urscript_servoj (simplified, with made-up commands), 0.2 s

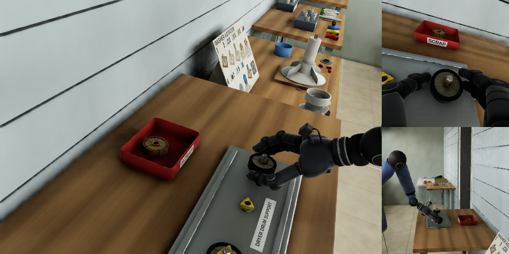R joints 132 14 -123 136 -65 -38 -81, 707 6 46, 81 13 -57, 27 -95 17, 63, tips 0 -43 173, 15 37 175, -15 48 176. Torso joints 451. Camera 501 644 536, 46 -70 -54, -79 -61 13
servoj([2.3110, 0.2444, -2.1463, 2.3803, -1.1338, -0.6595, -1.4211])
rq_move(150)
set_thumb([0.000, -0.043, 0.173])
set_index([0.015, 0.037, 0.175])
set_middle([-0.015, 0.048, 0.176])
set_torso([0.451])

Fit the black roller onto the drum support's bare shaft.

servoj([2.3318, 0.2605, -2.1289, 2.3804, -1.1336, -0.6301, -1.4368])
rq_move(119)
set_thumb([0.000, -0.052, 0.177])
set_index([0.015, 0.050, 0.178])
set_middle([-0.015, 0.053, 0.178])
